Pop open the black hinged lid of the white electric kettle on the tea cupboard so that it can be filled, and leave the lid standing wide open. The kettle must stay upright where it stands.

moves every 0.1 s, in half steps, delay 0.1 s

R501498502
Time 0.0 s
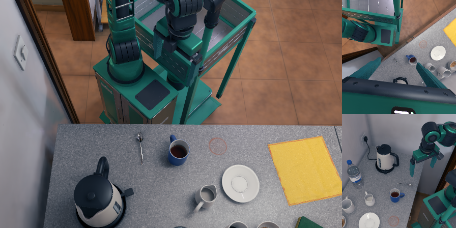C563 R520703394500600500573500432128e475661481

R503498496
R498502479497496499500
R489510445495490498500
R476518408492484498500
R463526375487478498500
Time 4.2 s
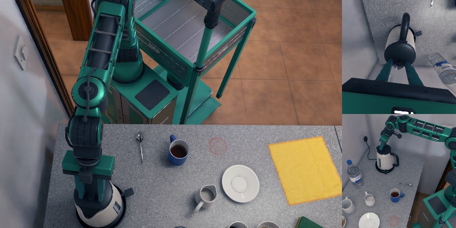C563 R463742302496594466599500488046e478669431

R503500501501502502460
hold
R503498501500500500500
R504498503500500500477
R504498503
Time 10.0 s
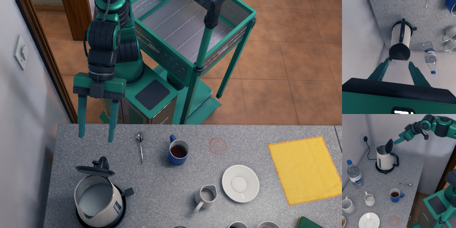C563 R466708335492573432599500488071e472662487

hold
hold
hold
hold
hold
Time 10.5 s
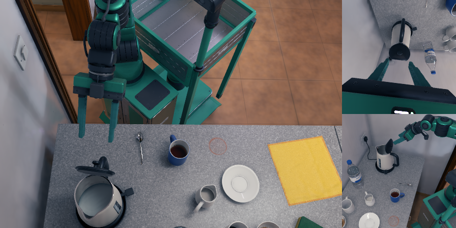C563 R466708335492573432599500488071e472662487

done
